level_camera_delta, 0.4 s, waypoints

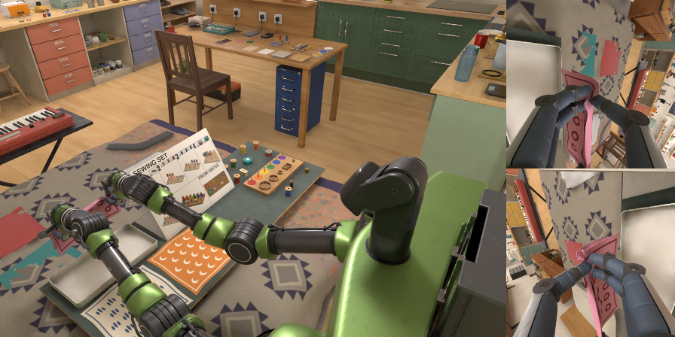R -502 800 1013, -57 72 41, 58 70 -43, 0, tips 0 -7 142, 12 6 144, -12 8 145. L -613 801 853, -58 72 39, -59 -70 41, 0, tips 0 6 141, 12 -6 144, -12 -6 144. Base. Camera 1042, -1 56 83, 100 1 0

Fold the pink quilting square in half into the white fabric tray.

R482497511508501511500t500517491i500487494m500485493 L484497512507499511500t500486493i500513494m500512494 B500500500
